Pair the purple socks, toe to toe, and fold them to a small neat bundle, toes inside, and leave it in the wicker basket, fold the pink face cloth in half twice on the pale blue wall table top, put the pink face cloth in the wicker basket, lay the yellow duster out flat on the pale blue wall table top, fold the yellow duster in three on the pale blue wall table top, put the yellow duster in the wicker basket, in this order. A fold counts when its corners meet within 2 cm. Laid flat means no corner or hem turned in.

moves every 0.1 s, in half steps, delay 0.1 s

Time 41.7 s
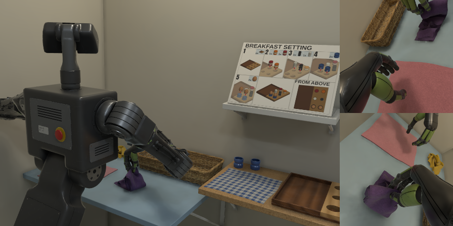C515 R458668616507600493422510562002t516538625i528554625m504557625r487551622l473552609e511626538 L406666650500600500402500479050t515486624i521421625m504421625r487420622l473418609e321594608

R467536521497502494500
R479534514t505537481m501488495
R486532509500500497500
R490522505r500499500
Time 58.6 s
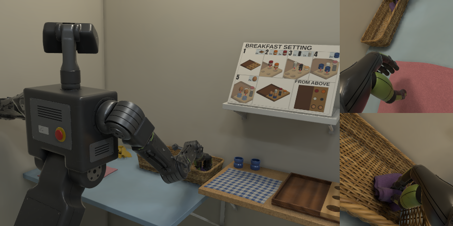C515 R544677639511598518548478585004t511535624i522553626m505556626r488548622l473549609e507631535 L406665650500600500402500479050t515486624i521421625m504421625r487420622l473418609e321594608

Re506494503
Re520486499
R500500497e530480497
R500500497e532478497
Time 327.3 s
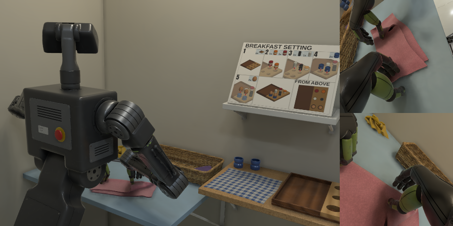C515 R462681617503597524514476596030t515524624i521569625m504569625r488570622l473572609e506639522 L417683619491600502402491515035t515478624i521428625m504429625r487428622l473425609e333594619

R501502499
hold
R501500499t499500501
hold
R501500499 Lm500497502
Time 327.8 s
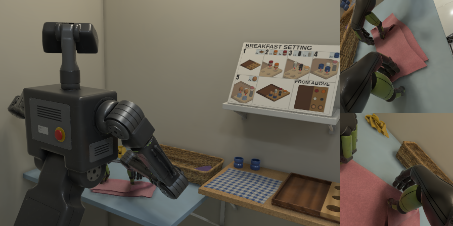C515 R462681617503597524514476596030t515524624i521569625m504569625r488570622l473572609e506639522 L417683619491600502402491515036t515478624i521428625m504428625r487428622l473425609e333594619

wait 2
Rt499499500
Li500498500
Lm500497501
Rt499499499
Li500498501
R507500493
R515500481
R523500472
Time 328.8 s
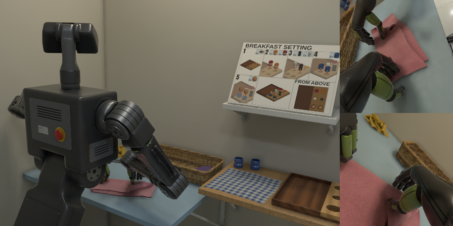C515 R463682617503597524514476596030t515525624i521569625m504569625r488570622l473572609e507639522 L417683619491600502402491515035t515478624i521428626m504428625r487428622l473425609e333594619

R528502469
R530504467t499498501
R528504466 L497504497i500498500
R528504466t498497501
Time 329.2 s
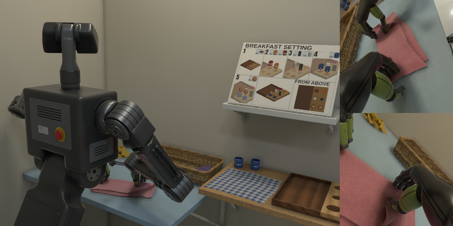C515 R469682610503597524514476596028t517526624i521569625m504569625r488570622l473572609e512638513 L417683619491600502402491515036t515478624i521427626m504428626r487428622l473425609e333594619

R530504467t497495501
R531506466500500497500t496494501 Li500501500m500498500
R531506466t495493501
R530506467t494492501 Li500502499
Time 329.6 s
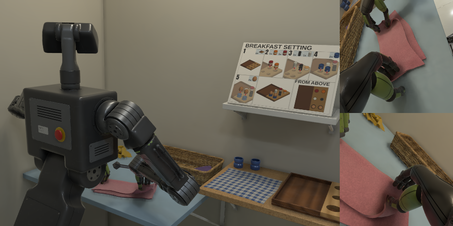C515 R474682603503597524514475596026t518528624i521569625m504569625r488570622l473572609e517637505 L417682619491600502402491515038t515478624i521425626m504427625r487428622l473425609e333594619

R527506470t493491501 Li500503499
R522506476t492491501 Li500505499m500500501
Rt492490501
Rt491489501 Li500506500m500501500
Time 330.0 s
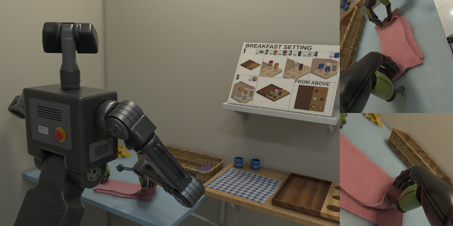C515 R478682598503597524514475596026t518528624i521569625m504569625r488570622l473572609e519635501 L417683619491600502402491515038t515478624i521425625m504426625r487428622l473425609e333594619

Rt492489501
Rt492489501 Li500505500m500501500
Rt493488501 Lm500502500
R507500493t493488501
R508488491
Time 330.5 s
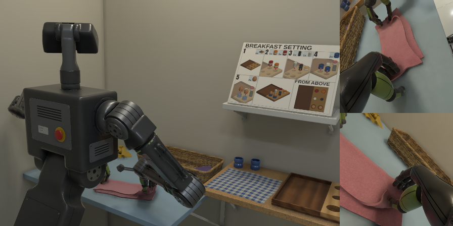C515 R478682598503597524514475596028t515526624i521569625m504569625r488570622l473572609e519635501 L418683619491600502402491515036t515478624i521428626m504427625r487428622l473425609e333594619

R514476488 Lm499502500
R519470482
R525464479t503503500
R529462477t505508499
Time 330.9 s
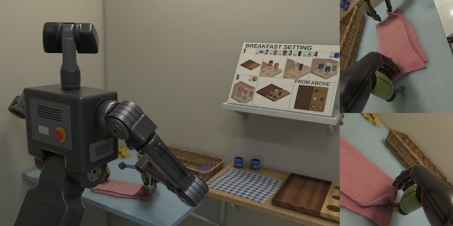C515 R481678595504597524514476596039t509515625i521569625m504569625r488570622l473572609e522633499 L417683619491600502402491515034t515478624i521431625m504429625r487428622l473425609e333594619

R529462477t506508499 Li500499500
R529464477e532464480 Lm500500501
R523474483e526470486 Li500498500
R510488492t500501500e511488494 Lm501500501
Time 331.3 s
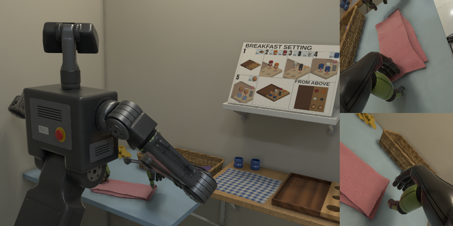C515 R487670591504597524514476596031t515523624i521569625m504569625r488570622l473572609e528626494 L417683619491600502402491515034t515478624i521431625m503429625r487428622l473425609e333594619

Rt500501500 Li500498500
Li500497500
hold
Li500497501
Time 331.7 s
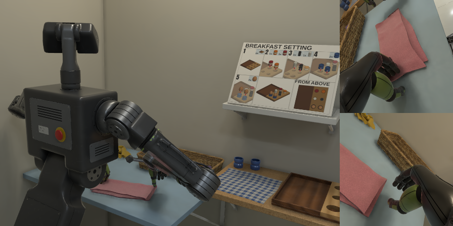C515 R489669590504597524514476596030t515524624i521569625m504569625r488570622l473572609e530625493 L417683619491600502402491515034t515478624i521430625m504429626r487428622l473425609e333594619

Li500497501
hold
R499500499 Lm500499500
L497504497i500497501
hold
Li500496500
R503496497t500494500i500506500m500507500r500506500l500506500 L497500497t500505500i500491500m500494500r500495500l500495500
R518492489t500493500i500507500m500508500r500507500l500507500 L500484494i500490500m500493500
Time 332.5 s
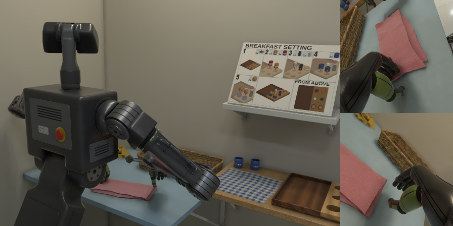C515 R489669590504597524514476596033t515523624i521571625m504571625r488572622l473574610e530625493 L417683619491600502402491515037t515479624i521427625m504427625r487427622l473424609e332594619

R533488481 L507466493i500490500m500493500
R547484475497500500500 L522458490501502501500i500495500
R554482473494502500500 L542460484500504500500i500502500m500501500
R557480473490506502500 L565470476499506501500i500505500
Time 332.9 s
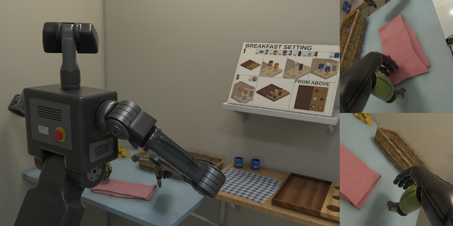C515 R498666585504598522514478597044t515517624i521576625m504577625r488577622l473579609e534618486 L422675617490600502402490516048t515483624i521419625m504421625r487423622l473421609e334593620

R558480475487510505500 L586480471499506501500
R561480475486510503500 L596484469500506500500
R560480473485510502500 L598484467501506501500
R557478473486510503500 L596486466501508501500e599520528
